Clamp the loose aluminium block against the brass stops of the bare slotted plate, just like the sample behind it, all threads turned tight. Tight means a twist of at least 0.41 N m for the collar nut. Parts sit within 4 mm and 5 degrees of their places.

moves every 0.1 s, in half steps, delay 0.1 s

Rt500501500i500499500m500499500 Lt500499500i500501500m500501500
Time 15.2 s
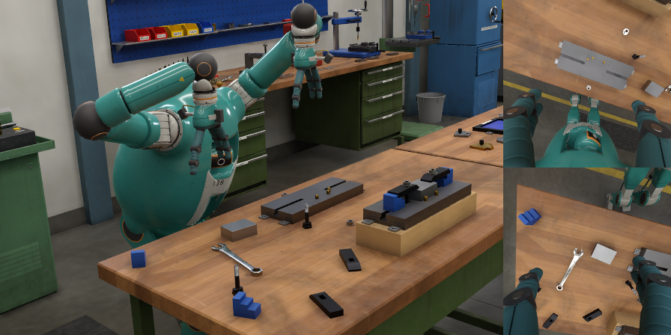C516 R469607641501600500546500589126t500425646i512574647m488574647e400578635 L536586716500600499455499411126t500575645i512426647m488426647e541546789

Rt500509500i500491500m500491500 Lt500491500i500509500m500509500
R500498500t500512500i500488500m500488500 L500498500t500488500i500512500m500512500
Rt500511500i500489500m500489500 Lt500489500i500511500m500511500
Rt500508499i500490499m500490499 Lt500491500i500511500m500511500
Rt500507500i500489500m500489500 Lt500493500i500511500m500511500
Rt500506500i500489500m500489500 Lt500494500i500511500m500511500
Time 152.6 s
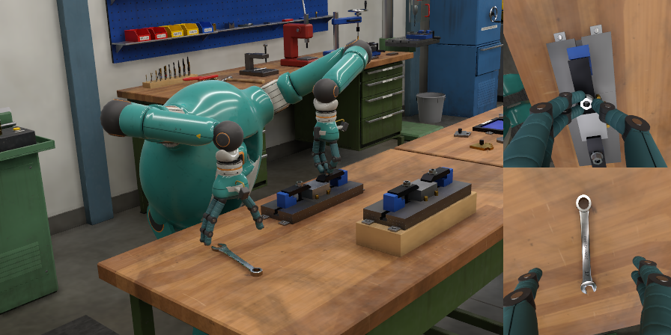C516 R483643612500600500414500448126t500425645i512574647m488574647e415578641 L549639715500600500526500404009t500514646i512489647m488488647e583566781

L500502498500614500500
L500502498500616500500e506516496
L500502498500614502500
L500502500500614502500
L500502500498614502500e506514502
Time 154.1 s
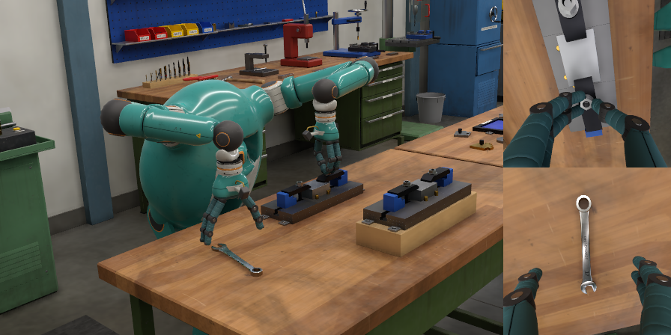C516 R483643612500600500414500448126t500425645i512574647m488574647e415577641 L549640715500600500474500597008t500514646i512489647m488488647e587579780

L500500500500568500500
hold
L498500500500504500500
hold
L500500500t500496499i500504499
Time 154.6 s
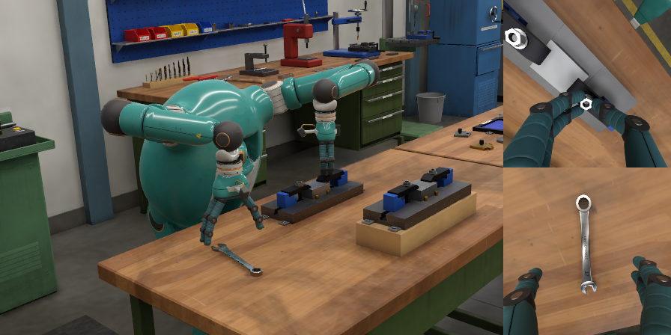C516 R483643612500600500414500448126t500425645i512574647m488574647e415577641 L549640715500600500504500600008t500514646i512489647m488488647e588580780

Lt500499500i500501500m500501500
L502500498500498500500t500501500i500499500m500499500
L502500498500492500500t500502500i500498500m500498500
L500500500500480500500t500503500i500496500m500496500
L500500500500442500500t500504500i500495500m500495500
L500500500500404500500t500507500i500491500m500492500e494482500
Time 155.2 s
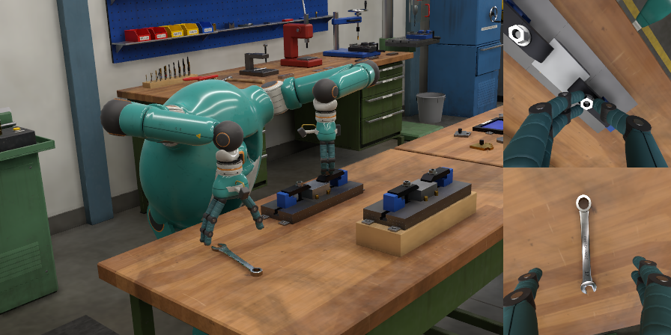C516 R483643612500600500414500448126t500425645i512574647m488574647e415577641 L549639715500600500483500599015t500518646i512486647m488485647e588579780

L500500500500388498500
L498498500500384498500t500502500i500495500
L498500500500382500500
L500500500500380500500e494482500
L500500498500382500500
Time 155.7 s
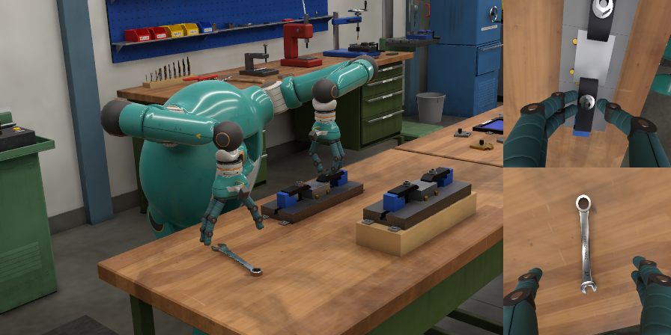C516 R483643612500600500414500448126t500425645i512574647m488574647e415578641 L549640715500600500406500533026t500522646i512479647m488479647e586575780

L500500498500382500500
L500502500500380500500e494484502
L502498500500382498500
L500498500500384498500
L500500500500382500500e492478503
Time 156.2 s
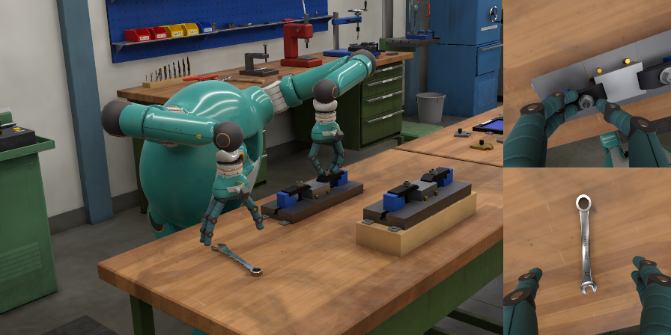C516 R483643612500600500414500448126t500425645i512574647m488574647e415578641 L549639715500600500426500432026t500522646i512479647m488479647e585571780

L500500500500382500500
L500500500500382500500
L500502500500382498500
L502500500500382498500e490480499
L500498500500382500500
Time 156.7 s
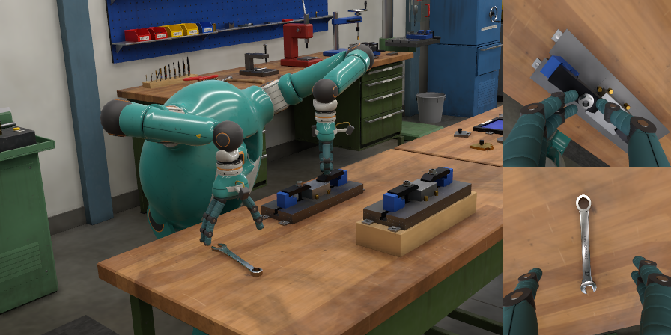C516 R483643612500600500414500448126t500425645i512574647m488574647e415578641 L549639715500600500526500403026t500522646i512479647m488479647e583565780

L500500500500382500500e488476501
L500502500500382500500
L500500500500382500500
L500500502502384500500e486476499
L500500500500382498500
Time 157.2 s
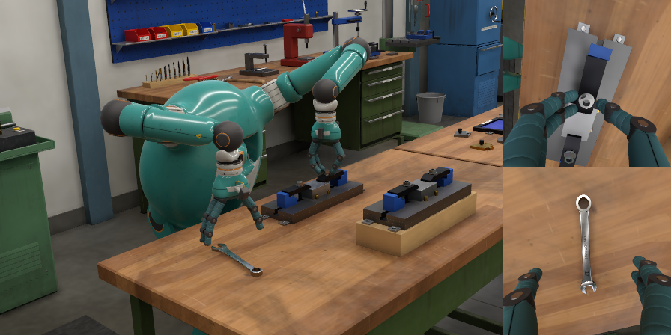C516 R483643612500600500414500448126t500425645i512574647m488574647e415578641 L549639715500600500594500467026t500522646i512479647m488479647e579560780

L500498500500382498500
L500500502500390500500
L500500500500430500500
L500500500
L500500500500496500500
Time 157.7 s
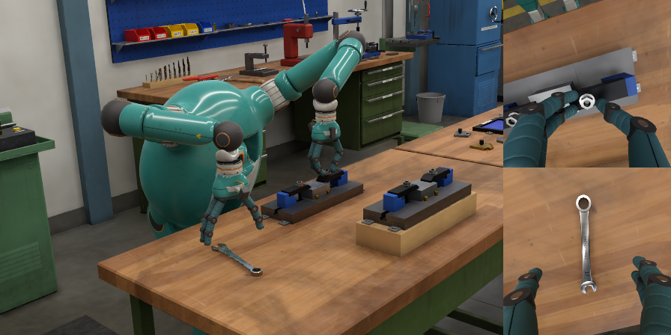C516 R483643612500600500414500448126t500425645i512574647m488574647e415578641 L549639715500600500587500550026t500522646i512479647m488479647e577556780

hold
hold
L502500500500504500500t500495500i500505500m500505500
Lt500494500i500506500m500506500
L502502502500506500500t500494500m500506500
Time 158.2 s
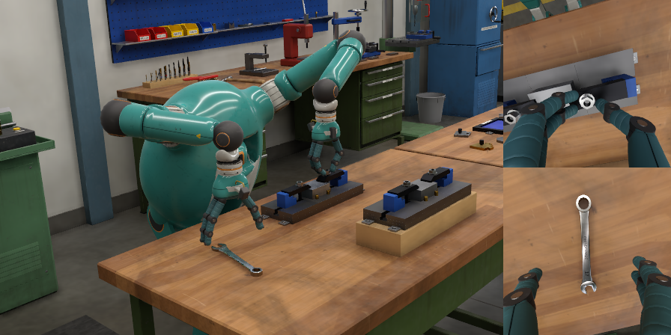C516 R483643612500600500414500448126t500425645i512574647m488574647e415578641 L550639715500600500588500548019t500518646i512482647m488482647e577556780

L502502502500506500500t500494500i500506500m500506500
L502500502500508500500t500496499i500503499m500503499
L500500500500518500500t500494497i500505498m500505498
L500500498500558500500e504506500
L500500498500598500500t500493497i500506498m500505498
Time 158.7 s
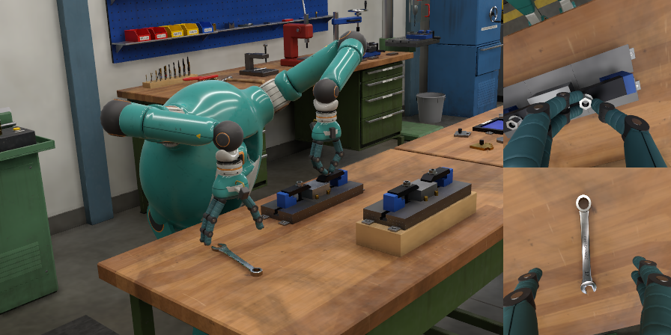C516 R483643612500600500414500448126t500425645i512574647m488574647e415578641 L550640715500600500596500528010t500514645i512486646m488487646e578557780

L500500498500616502500t500492497i500506498m500505498
L500500498500620502500
L500500498500620500500i500507498e510518497
L498500498500620500500m500506498
L498500498500622500500t500493498
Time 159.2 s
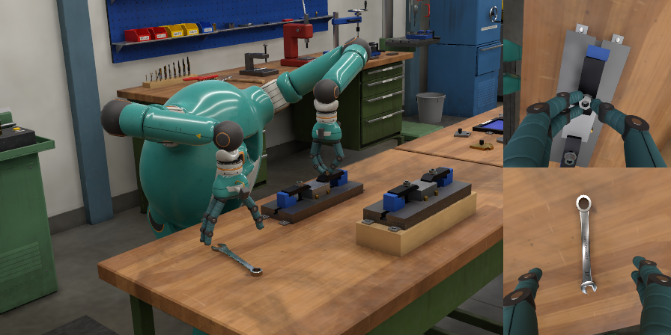C516 R483643612500600500414500448126t500425645i512574647m488574647e415577641 L550640715500600500561500421009t500513645i512487647m488487646e581563780

L498500500500622500500e510520499
L500500500498620500500t500492497i500507497
L498500500500620502500t500493497e508516501
L498500500500620502500
L498500498500620500500t500492497
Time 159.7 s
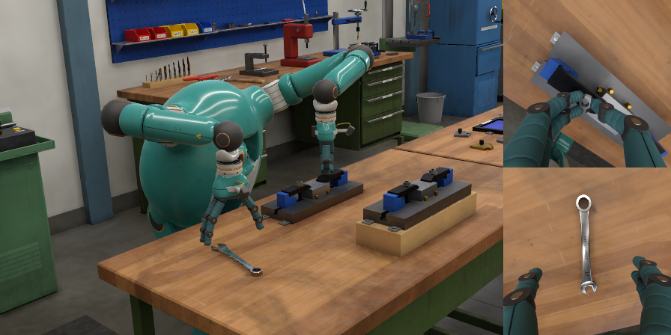C516 R483643612500600500414500448126t500425645i512574647m488574647e415578641 L549640715500600500457500410009t500513645i512486647m488487646e584568780

L500500500500620500500t500493497e506516498
L500500500500620502500
L500500500500620502500
L500500502498620502500e506516502
L500500502498618500500
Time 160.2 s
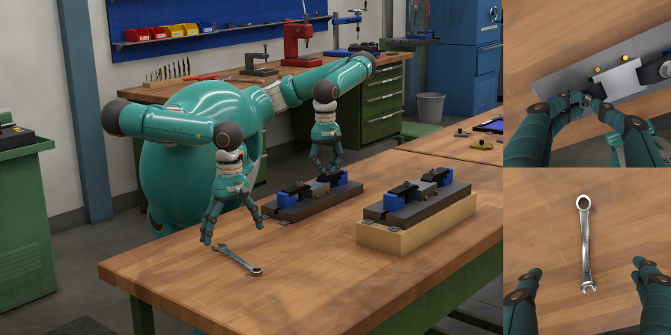C516 R483643612500600500414500448126t500425645i512574647m488574647e415578641 L549640715500600500401500487009t500513645i512487646m488487646e586573780

L500500502500620500500t500491496i500508497m500506498
L502500500500620500500t500493498i500507498m500505499e504516498
Re500496502 L502500500500620502500
L500500500500620502500t500492497m500505498
L500500500500622500500t500491496i500508497m500506498e504514498
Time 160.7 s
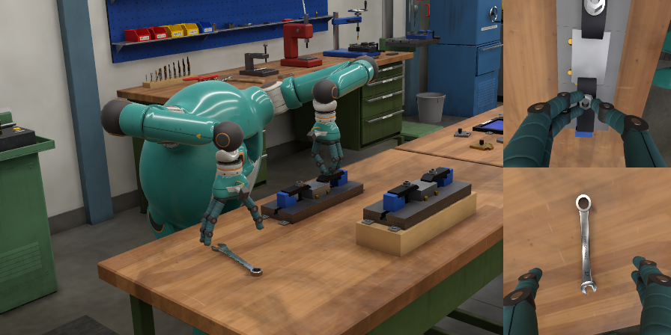C516 R483643612500600500414500448126t500425645i512574647m488574647e415577641 L549640716500600500443500582009t500513646i512487647m488488646e587578780

L502500500500622500500t500492497i500507497m500505498
L502500498500612500500i500506497
L500500498500570500500i500507497
L500500500500528500500t500491496m500506498
Lt500490496i500508497
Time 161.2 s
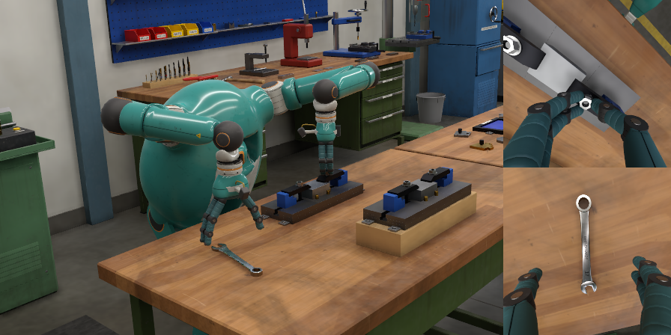C516 R483643612500600500414500448126t500425645i512574647m488574647e415577641 L550640716500600500516500599009t500513646i512487647m488488646e588581780

Lt500492497i500506498m500504499
Lt500494498i500505498m500503499
L500500498502498500500t500498499i500502499m500501499
L502500496502496500500t500501500i500499500m500499500
L502500498500492500500t500502500i500498500m500498500e498494500
L500498498498480500500t500503500i500496500m500496500e498492502
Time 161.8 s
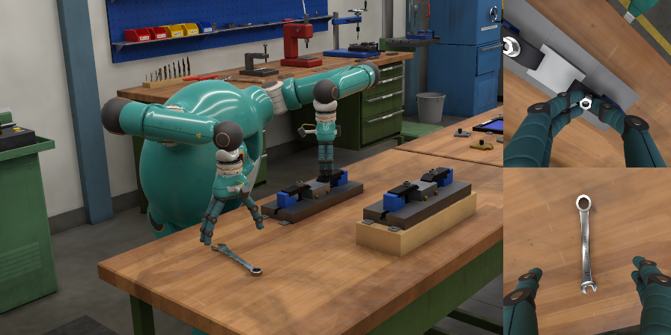C516 R483643612500600500414500448126t500425645i512574647m488574647e415577641 L550640715500600500513500599011t500515646i512486647m488487646e588580779

L500500500500442500500t500504500i500495500m500495500
L500500500500402500500t500507499i500493500m500493500e496484502
L500502500500384500500i500495500
L500500500500382500500t500503500
L500500500500380500500e494482500
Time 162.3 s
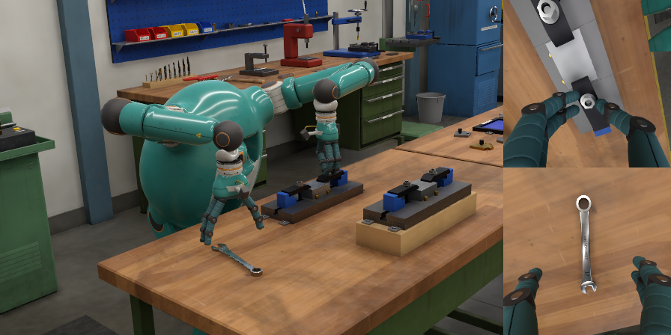C516 R483643612500600500414500448126t500425645i512574647m488574647e415577641 L550640715500600500444500583025t500522645i512480647m488480646e587578780

L500498500500380498500
L498500500500378498500
L500502500500378500500e494484500
L500500498500380500500
L500498498500378500500
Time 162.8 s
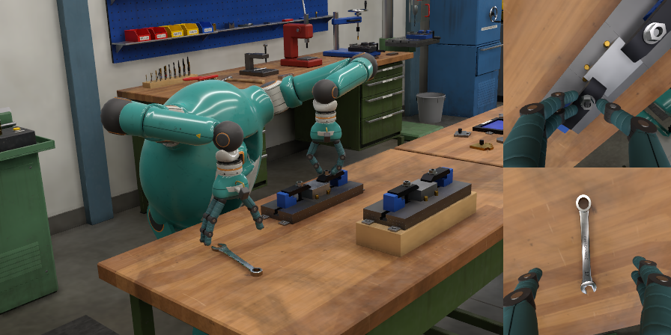C516 R483643612500600500414500448126t500425645i512574647m488574647e415577641 L550640715500600500403500477026t500522646i512479647m488479646e585573780

L500500500500378500500e492480501
L502500500500380498500
L502500500500380498500
L500500500500378500500
L500500500500380500500e490478501
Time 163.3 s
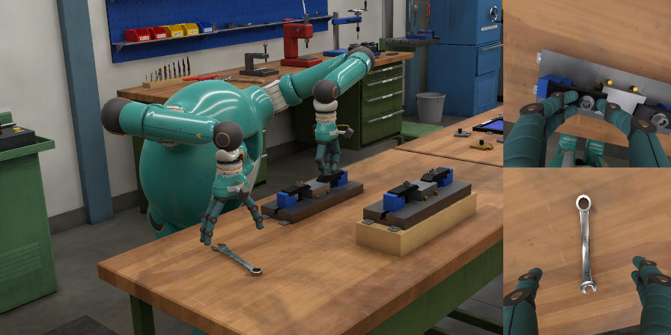C516 R483643612500600500414500448126t500425645i512574647m488574647e415577641 L550640715500600500478500402026t500522646i512479647m488479646e584568780

L500500500500380500500
L500500500500378498500
L500500500500380500500e488478499
L500500500500380500500
L500500500500378500500
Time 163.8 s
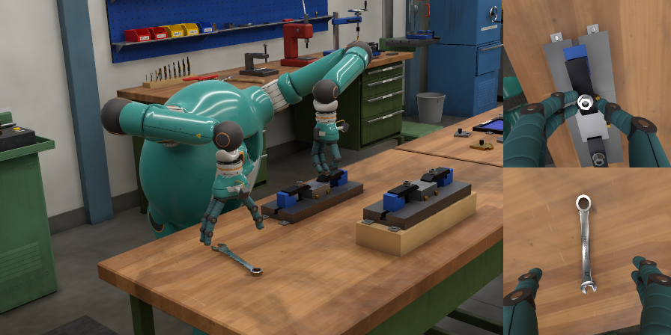C516 R483643612500600500414500448126t500425645i512574647m488574647e415577641 L550640715500600500578500437026t500522646i512479647m488479646e581562780

L500500502502380500500
L500498500500380500500e484474499
L500500500500380498500
L500500500500386498500
L500500500500428500500
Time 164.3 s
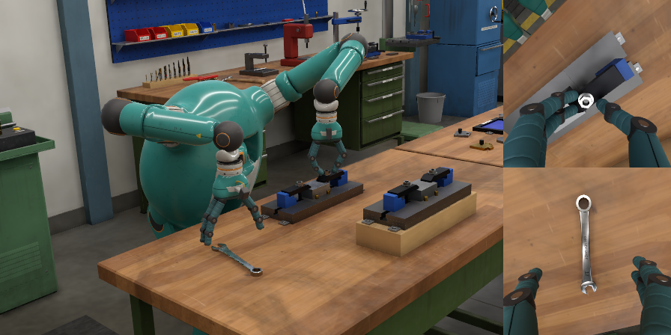C516 R483643612500600500414500448126t500425645i512574647m488574647e415577641 L550640715500600500595500531026t500522646i512479647m488479646e577556780

L500500500500474500500
hold
hold
L500500502500502500500t500495500i500504500m500504500
L500500502500504500500t500494500i500505500m500505500
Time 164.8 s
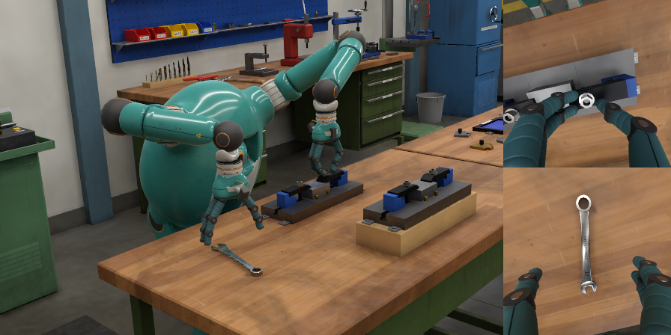C516 R483643612500600500414500448126t500425645i512574647m488574647e415577641 L550640715500600500587500550025t500521646i512480647m488479646e577556780

L500500502500506500500t500494500
L500500502500508500500t500494500i500505500m500505500
L500500502500510500500i500505500m500505500
L500500500500518500500m500505500
L500502500500556502500t500496498i500503499m500502499
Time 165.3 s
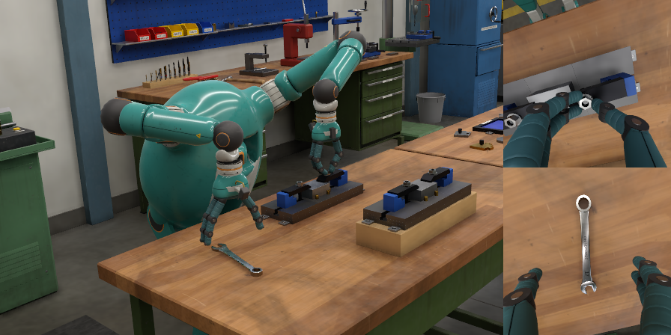C516 R483643612500600500414500448126t500425645i512574647m488574647e415577641 L550640715500600500591500541011t500514646i512486647m488486647e578557781

L500502498500596502500t500492496i500505498m500504498e510516499
L500500498500616500500t500488495i500506497m500506497
L500500498500622500500t500491496i500505498m500505498
L498500498500622500500i500506498m500506498
L498500500500620500500m500507498e510518499
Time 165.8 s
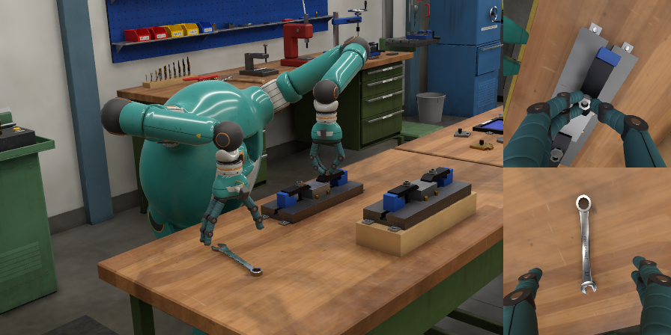C516 R483643612500600500414500448126t500425645i512574647m488574647e415577641 L550640715500600500577500437008t500512645i512487646m488487646e581563780

L498500500500622500500t500492497
L500500500500620500500t500491496i500508497m500508497
L500500500500620502500e508518499
L498500500500620502500i500507497m500507497
L498500500500622500500
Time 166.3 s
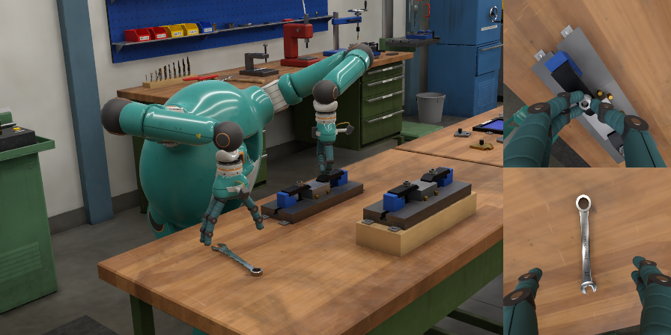C516 R483643612500600500414500448126t500425645i512574647m488574647e415577641 L549640715500600500479500402008t500512645i512487646m488487646e583567780

L498500500500620500500e508518499
L498498502500622502500
L500498502500622502500e506516500
L500500502500622502500
L500500500498620500500
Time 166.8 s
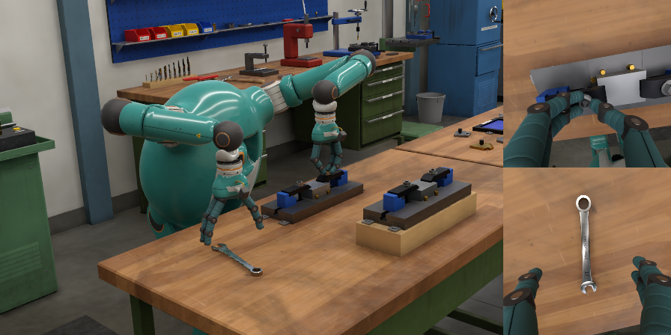C516 R483643612500600500414500448126t500425645i512574647m488574647e415577641 L549640715500600500406500465008t500512645i512487646m488487646e585573780

L502498500500620500500e506514502
L502498502500620500500
L502498500500620502500e504510502
L502498500500620502500
L502498500500620500500
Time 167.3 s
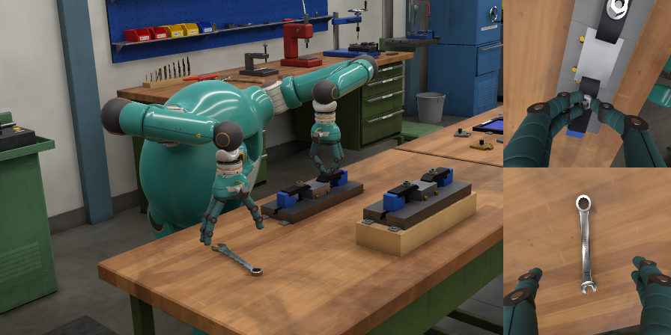C516 R483643612500600500414500448126t500425645i512574647m488574647e415577641 L549640716500600500435500576008t500512645i512487646m488487646e587577780

L502498500500622500500e504516498
L502498500500620500500
L500498498500614500500
L500498498500572500500e502508498
L500498498500528500500
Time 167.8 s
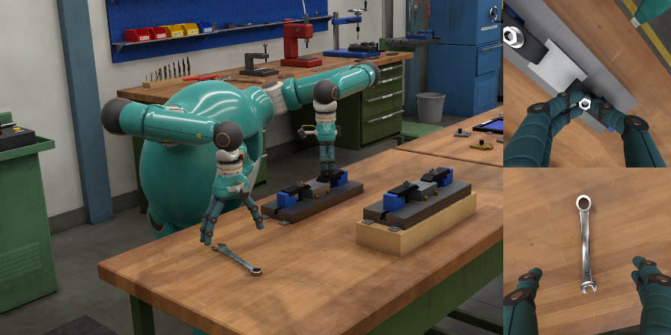C516 R483643612500600500414500448126t500425645i512574647m488574647e415577641 L550640716500600500514500599008t500512645i512487646m488487646e588581780

hold
hold
L500498498500498500500t500493497i500505498m500505498
L502498498500496500500t500498499i500502499m500502499
L502498498500490500500t500501500i500499500m500499500
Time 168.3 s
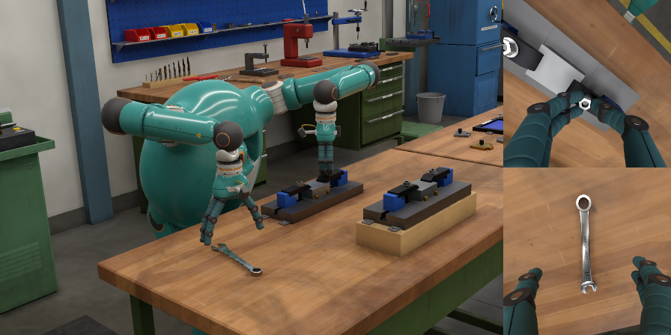C516 R483643612500600500414500448126t500425645i512574647m488574647e415577641 L550640716500600500515500599009t500513645i512487646m488487646e588581780

L500498498500478500500t500502500i500497500m500498500
L500498498500440500500t500503500i500496500m500496500
L498500498500404500500t500503500i500495500m500495500e494482498
L498500500500384500500t500507499i500494500m500494500
L500500500500380500500t500507500
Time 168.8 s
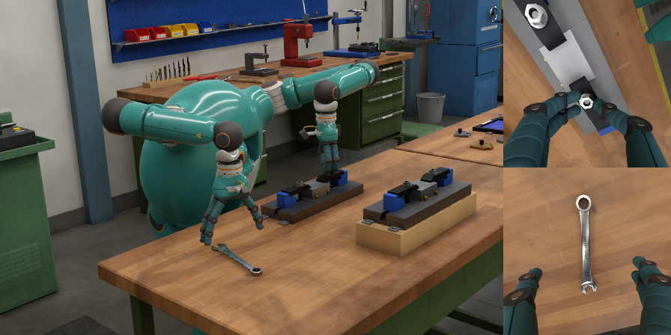C516 R483643612500600500414500448126t500425645i512574647m488574647e415577641 L550640715500600500444500583021t500520645i512481646m488481646e587578780

L500500500500380500500e496486502
L500500500500380498500t500501500
L500500500500380498500e494482500
L500502500500378500500t500499500
L500500500500378500500e494482502
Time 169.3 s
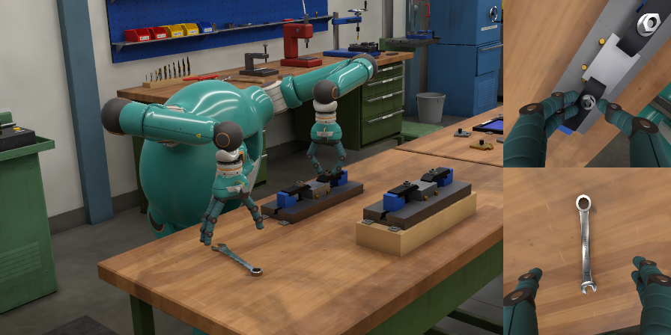C516 R483643612500600500414500448126t500425645i512574647m488574647e415577641 L550640715500600500401500487026t500522645i512479646m488480646e586574780

L500500500500378500500
L500498500500380500500e492478503
L500498498500380500500
L502500498500380498500
L500502500500380498500e492482499
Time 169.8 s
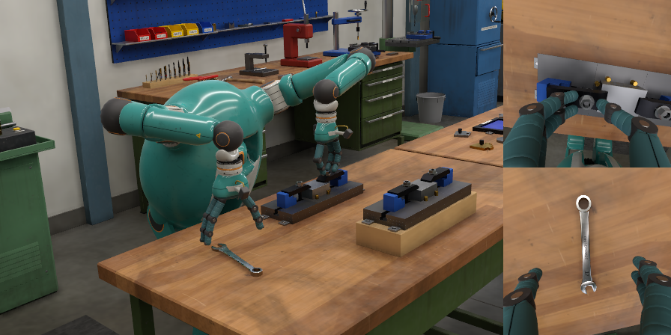C516 R483643612500600500414500448126t500425645i512574647m488574647e415577641 L550640715500600500457500410026t500522645i512479646m488480646e584569780

L500500500500378500500
L500498500500380500500
L502500502500380500500e490480501
L500500500500380498500
L500500500500378500500e486476497
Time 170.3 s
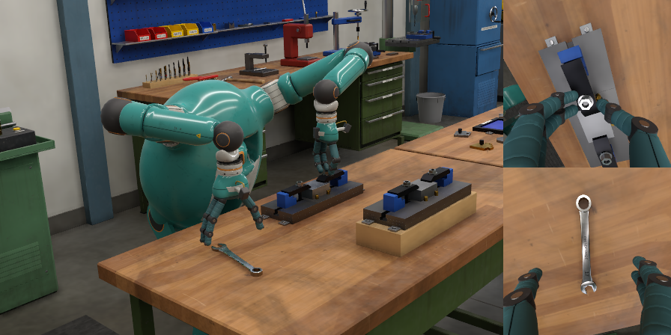C516 R483643612500600500414500448126t500425645i512574647m488574647e415577641 L550640715500600500562500421026t500522645i512479646m488480646e582564780

L500500500500380500500
L500500500500380500500
L498500500500378500500e486476499
L500500502502378500500
L500498500500388500500
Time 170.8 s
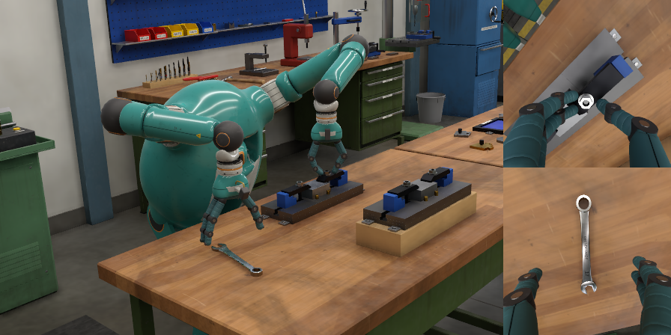C516 R483643612500600500414500448126t500425645i512574647m488574647e415577641 L550640715500600500598500521026t500522645i512479646m488480646e578558780

L500500500500428498500
hold
L500500500500496500500
hold
Lt500497500i500503500m500503500
L500500500500504500500t500493500i500506500m500506500
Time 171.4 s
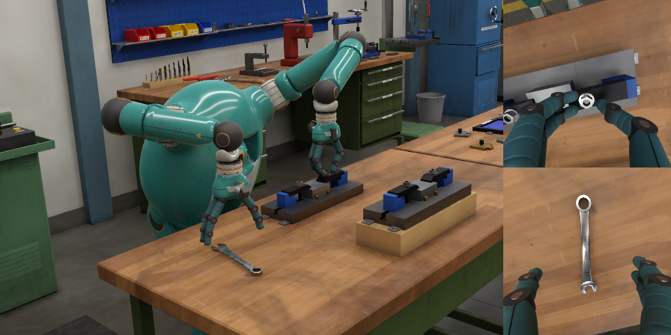C516 R483643612500600500414500448126t500425645i512574647m488574647e415577641 L550640715500600500587500550023t500521645i512480646m488481646e577556780

L500500502t500497499i500502500m500502500
L500500502500506500500t500498500i500502500m500502500
L500500502500506500500t500496500i500504500m500504500
L500500500500510500500t500497501
L502500500500520500500t500496500i500504500
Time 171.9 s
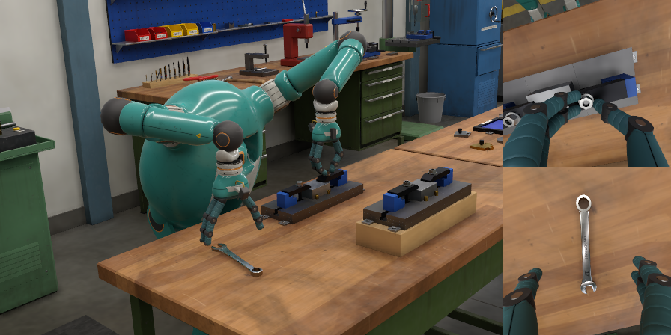C516 R483643612500600500414500448126t500425645i512574647m488574647e415577641 L550640715500600500589500545013t500515645i512485646m488486646e578557780

L502500498500556500500t500499500i500501500m500501500
L500500498500596500500t500495498i500503499m500503499e508514499
L500500498500616502500t500492497i500506498m500506498
L498500500500620502500t500490496i500507497m500507497
L498500498500620500500t500490496i500509497m500507498e512520499
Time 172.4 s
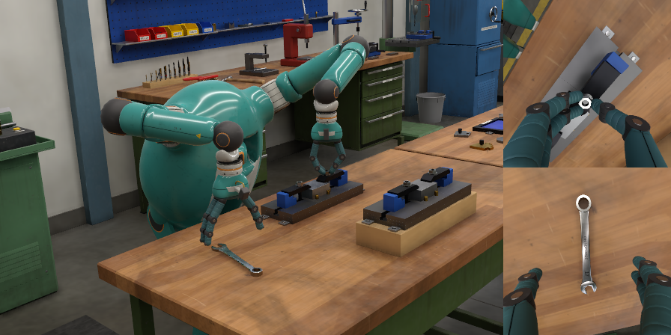C516 R483643612500600500414500448126t500425645i512574647m488574647e415577641 L550640715500600500589500455009t500513645i512486646m488489645e581562781

L500500498500620500500m500505498
L498500498500622500500t500494498i500507498m500502500
L500500500500622500500i500508497m500503499e508518499
L500500500500620500500
L498500500500620500500
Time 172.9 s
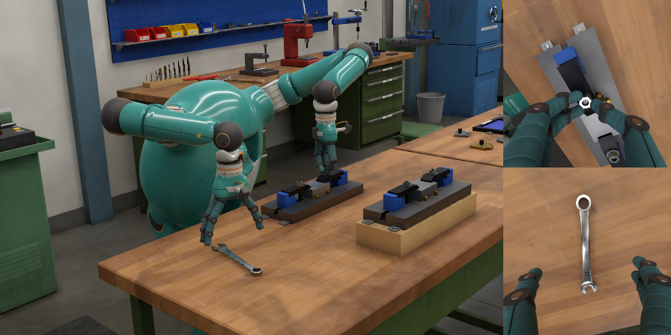C516 R483643612500600500414500448126t500425645i512574647m488574647e415577641 L550640715500600500511500401009t500513645i512486647m488489646e583567780

L498500500500620502500e508518499
L500500500500620502500
L500500500500620500500
L500500500500622500500e506514500
L500500500500620500500t500493497
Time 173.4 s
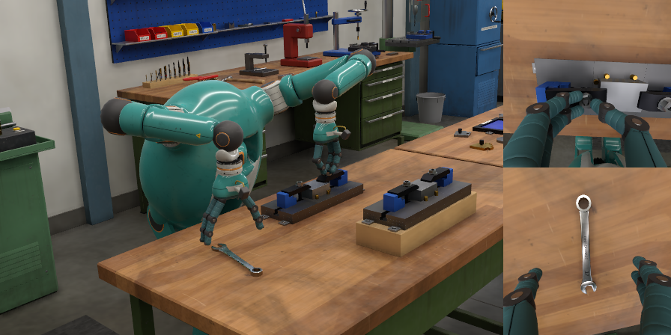C516 R483643612500600500414500448126t500425645i512574647m488574647e415577641 L549640715500600500411500455009t500513645i512486646m488488646e585572780

L500500500500620502500t500492497i500509497m500504499
L500500498500622502500t500491496i500510496m500505498e506516500
L500500498498622502500
L500500498498622502500
L500500498500620500500e506514502
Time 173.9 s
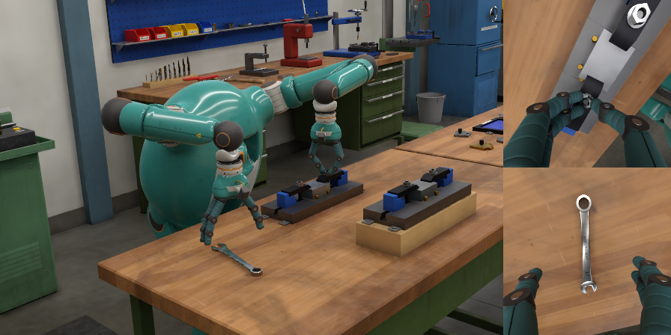C516 R483643612500600500414500448126t500425645i512574647m488574647e415577641 L549640716500600500414500551008t500513645i512486646m488489646e587577780

L500500498500620500500
L500500498500622502500e502512496
L500500498500620502500
L500500498500612502500
L498498498500572500500
